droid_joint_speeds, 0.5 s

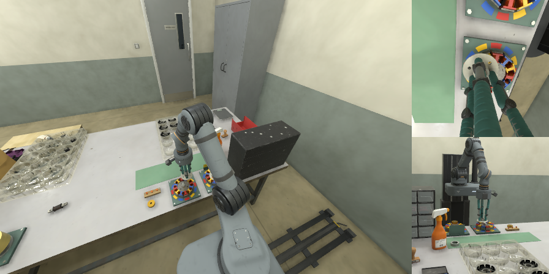R joints 12 -29 34 115 -10 36 47, 541 61 97, 0 0 -100, -63 -78 0, 31. Torso joints 759. Base. Camera 19 137 821, 71 -28 -64, -37 -93 0

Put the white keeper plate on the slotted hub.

[-0.06, -0.16, -0.12, 0.28, 0.05, -0.19, 0.00, 1.00, 0.000, 0.000, 0.000, 0.000]
